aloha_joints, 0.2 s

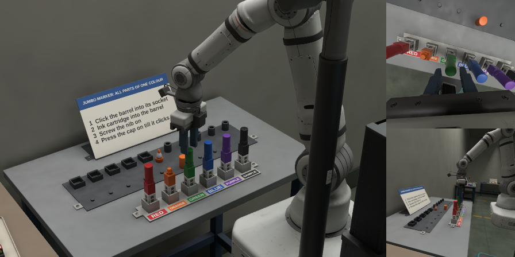R joints -25 10 126 0 43 1, 417 166 158, 1 0 -100, 41 -91 0, 35. Torso joints 490. Base. Camera -820 907 1036, 74 -45 -49, -52 -85 -1
[-0.437, 0.181, 2.198, -0.007, 0.757, 0.019, 0.32, 0.490, 0.000, 0.000, 0.000]

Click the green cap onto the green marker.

[-0.437, 0.168, 2.188, -0.007, 0.781, 0.018, 0.32, 0.490, 0.000, 0.000, 0.000]
